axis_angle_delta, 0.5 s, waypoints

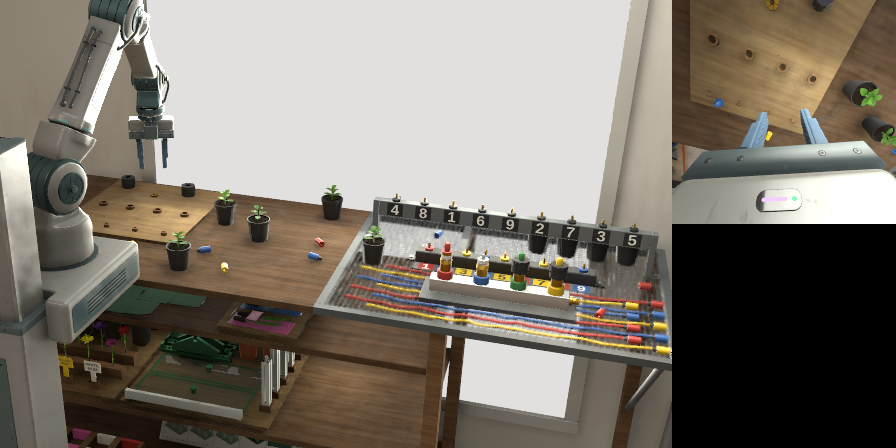R 553 20 169, -1 -1 -100, 43 -90 0, 47. Base. Camera -1420 -979 962, 89 23 -40, 26 -96 3

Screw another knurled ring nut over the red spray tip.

position: 8.8 8.0 -0.6; rotation: -0.04 -0.12 0.99 3.9
base: 0.0 0.0 0.0
